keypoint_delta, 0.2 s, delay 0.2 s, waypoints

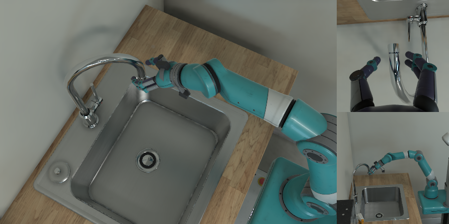R -61 780 412, -71 59 38, -48 0 -88, 49, tips 0 -33 122, 10 31 123, -10 31 123. Camera 1930, 1 93 36, 100 -1 0

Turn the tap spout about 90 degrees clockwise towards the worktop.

R492504505502500504498500496t500499500i500500500m500500500
